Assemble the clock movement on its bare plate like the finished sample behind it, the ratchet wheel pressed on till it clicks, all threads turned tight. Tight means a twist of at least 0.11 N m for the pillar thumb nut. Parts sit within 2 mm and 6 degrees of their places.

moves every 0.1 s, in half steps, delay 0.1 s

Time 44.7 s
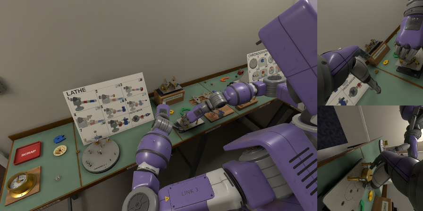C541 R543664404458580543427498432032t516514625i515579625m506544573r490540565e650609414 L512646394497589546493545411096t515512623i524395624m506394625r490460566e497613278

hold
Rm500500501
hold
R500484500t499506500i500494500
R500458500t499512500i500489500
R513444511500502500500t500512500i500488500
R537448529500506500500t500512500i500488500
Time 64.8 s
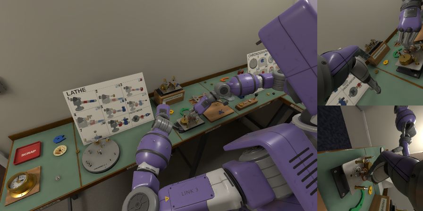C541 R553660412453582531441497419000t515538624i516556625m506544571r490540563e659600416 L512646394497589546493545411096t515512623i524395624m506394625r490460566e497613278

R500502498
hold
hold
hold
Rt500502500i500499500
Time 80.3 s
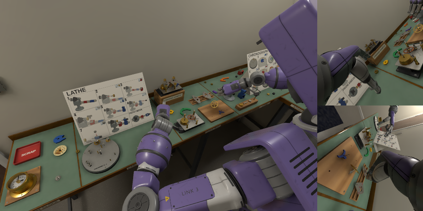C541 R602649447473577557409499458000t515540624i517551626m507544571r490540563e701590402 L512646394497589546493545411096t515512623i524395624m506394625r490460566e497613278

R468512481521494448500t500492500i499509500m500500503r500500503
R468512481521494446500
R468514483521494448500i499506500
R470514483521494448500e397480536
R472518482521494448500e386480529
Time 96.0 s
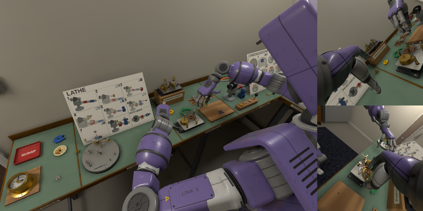C541 R568646420495600495424493435045t516517624i524577625m506577626r490541562e657605415 L512646394497589546493545411096t515512623i524395624m506394625r490460566e497613278

R444500457500430502500e384486487
R444498457500430502500e379484477
R448502457500434502500e380484467
R454512462500442502500
R463526473500456502500
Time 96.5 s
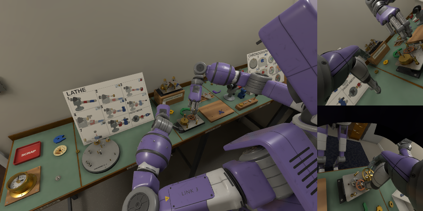C541 R553646408497600492478491403045t516517624i524577625m506577626r490541562e626602410 L512646394497589546493545411096t515512623i524395624m506394625r490460566e497613278

R479542486500474500500
R494548497502492500500
R500546502
R502536502
R500518500
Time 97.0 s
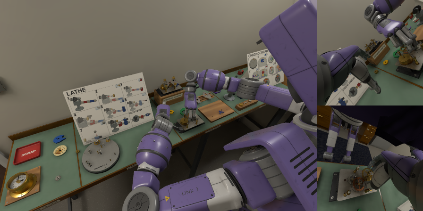C541 R550657406498600492493492401045t516517624i524577625m506577626r490541562e613604402 L512646395497589546493545411096t515512623i524395624m506394625r490460566e497613278

hold
hold
R500500500
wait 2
R498504500498488500500
R498506500494476501500e443478465
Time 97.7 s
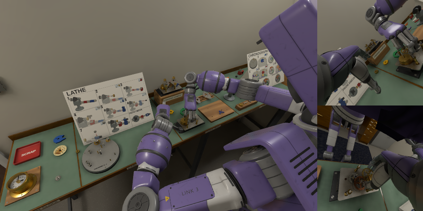C541 R550658406498600492494492401045t516517624i524577625m506577626r490541562e612606402 L512646394497589546493545411096t515512623i524395624m506394625r490460566e497613278

R496504498494474499500
R498500498498480500500
R501498494500488500500e461494465
R504500500500494500500
R504502498
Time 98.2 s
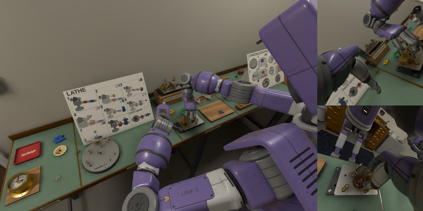C541 R550659405500599488512488401045t516517624i524577625m506577626r490541562e598601391 L512646394497589546493545411096t515512623i524395624m506394625r490460566e497613278

hold
hold
R500500500502510500500
R502500502502520500500t499502500
R506502501500520500500e554518541
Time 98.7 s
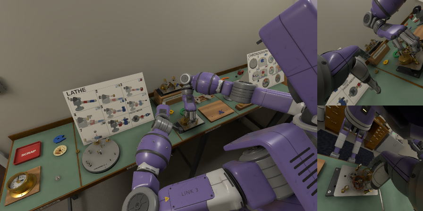C541 R550659405500599489508489401045t516517624i524577625m506577626r490541562e601603393 L512646394497589546493545411096t515512623i524395624m506394625r490460566e497613278

hold
hold
R500500500
hold
hold
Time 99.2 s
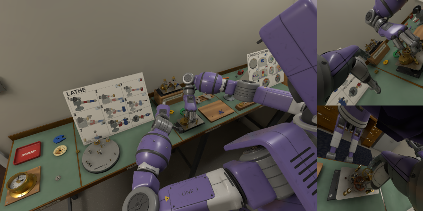C541 R550659405499599489501489401045t515516624i524577625m506577626r490541562e608605399 L512647394497589546493545411096t515512623i524395624m506394625r490460566e498613278

hold
hold
R498502502500500498500t501503500m500498499
R496502504
R496500502500500498500
hold
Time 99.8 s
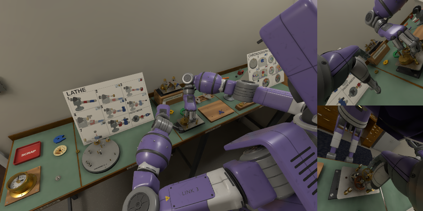C541 R550660406500599489501489401045t515517624i524577625m506576625r490541562e606604397 L512646394497589546493545411096t515512623i524395624m506394625r490460566e498613278

hold
Ri500498500
Rt500502500
hold
hold
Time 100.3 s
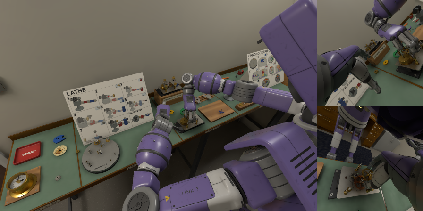C541 R550660406500599489501489401042t516518624i524576625m506575625r490541562e605604396 L512646394497589546493545411096t515512623i524395624m506394625r490460566e498613278

R500500498m500499500
R499500494
R501502494
R502506496t499499500i500501500m500502501r500499504e507498507
Re502494504
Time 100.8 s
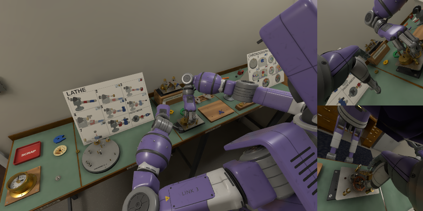C541 R550660405500599489501489401040t516519624i524575625m506574625r490541562e606605397 L512646394497589546493545411096t515512623i524395624m506394625r490460566e498613278

hold
Rt500499500
hold
hold
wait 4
R500488500
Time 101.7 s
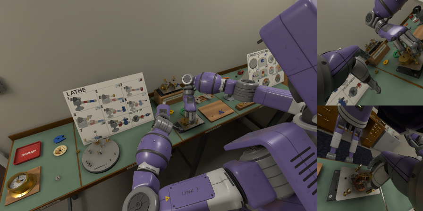C541 R550660405500599489501489401043t515518624i524576625m506576626r490540566e606604398 L512646394497589546493545411096t515512623i524395624m506394625r490460566e498613278

R500474500
R500464500e511478515
R502460500e511474515
R500456502e509472513
R500460500e507474509
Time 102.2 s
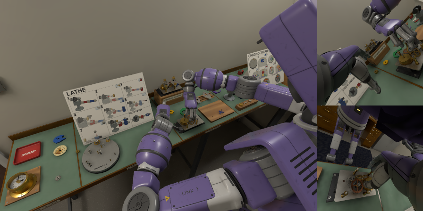C541 R550653405500599489501489401043t515518624i524576625m506576626r490540566e608600400 L512646394497589546493545411096t515512623i524395624m506394625r490460566e498613278

R500476500e505484506
hold
hold
hold
hold
Rt500497501i499505501m500495498
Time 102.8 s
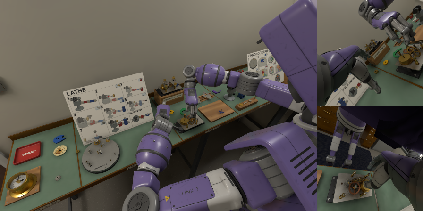C541 R550648405500599489501489401043t515518624i524576625m506576626r490540566e609597402 L512646394497589546493545411096t515512623i524395624m506394625r490460566e498613278

Rt500489502i497514502m499482487
Rt500478501i496520501m499470468
Rt500476499i493523498m500474458
Rt501485498i495514497m501486467
Rt500490498i496508498m501498482
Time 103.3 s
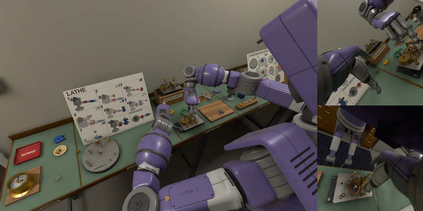C541 R550648405500599489501489401062t515495625i518600626m505545588r490540566e609597402 L512646394497589546493545411096t515512623i524395624m506394625r490460566e498613278

Rt500494498i498504498m500499491
Rt500496499i499502499m500500495
Ri499502500
Ri500501500
R500498500500504500500t500504501i500490502
